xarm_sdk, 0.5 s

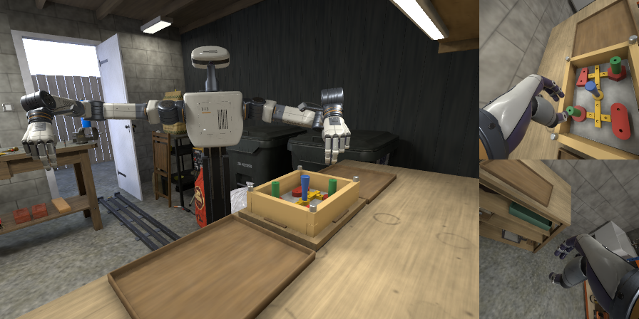R 470 -560 203, -1 0 -100, 94 34 -1, 38, tips 15 20 125, 24 73 125, 7 73 125, -10 40 66, -22 39 60. L 607 338 186, 3 0 -100, -93 37 -3, 30, tips 15 -24 125, 24 -69 126, 6 -69 126, -10 -40 66, -21 -39 60. Base. Camera 1307 -77 384, -96 15 -24, 17 99 -4
right.set_servo_cartesian([469.6, -560.0, 202.6, -179.7, 0.0, 110.1])
right.set_gripper_position(339)
right.move_thumb(14.7, 20.0, 124.8)
right.move_index(24.1, 73.1, 125.3)
right.move_middle(6.9, 73.5, 125.3)
right.move_ring(-9.9, 39.9, 66.1)
right.move_little(-21.6, 39.1, 59.6)
left.set_servo_cartesian([606.8, 337.9, 185.5, -178.5, 0.6, -111.8])
left.set_gripper_position(264)
left.move_thumb(14.9, -24.4, 124.5)
left.move_index(24.0, -69.4, 125.6)
left.move_middle(6.0, -69.1, 125.8)
left.move_ring(-9.8, -40.4, 65.7)
left.move_little(-21.3, -38.7, 59.6)
base.move(0.0, 0.0, 0.0)

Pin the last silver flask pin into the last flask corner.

right.set_servo_cartesian([469.5, -560.2, 202.2, -179.6, 0.0, 110.1])
right.set_gripper_position(341)
right.move_thumb(14.8, 20.0, 124.8)
right.move_index(24.2, 73.7, 125.3)
right.move_middle(6.8, 73.4, 125.4)
right.move_ring(-9.9, 39.9, 65.9)
right.move_little(-21.2, 39.6, 59.2)
left.set_servo_cartesian([508.8, 418.2, 197.2, -179.4, 0.0, -110.8])
left.set_gripper_position(267)
left.move_thumb(14.8, -23.9, 124.5)
left.move_middle(6.0, -69.0, 125.8)
left.move_ring(-9.9, -40.5, 65.6)
left.move_little(-21.1, -38.8, 59.1)
base.move(-0.2, -0.1, 0.0)
